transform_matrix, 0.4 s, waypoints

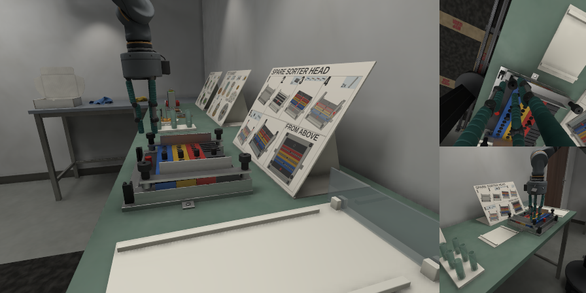R 637 3 106, 1 -1 -100, 99 12 1, 32. Base. Camera 76 -389 248, 91 30 -30, 30 -95 -2
matrix: -0.119 0.993 0.009 0.637 0.993 0.119 -0.007 0.003 -0.008 0.008 -1.000 0.106; gripper: 0.032
base: 0.000 0.000 0.000

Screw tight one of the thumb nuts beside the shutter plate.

matrix: -0.856 0.516 0.011 0.637 0.516 0.856 -0.005 0.003 -0.012 0.001 -1.000 0.106
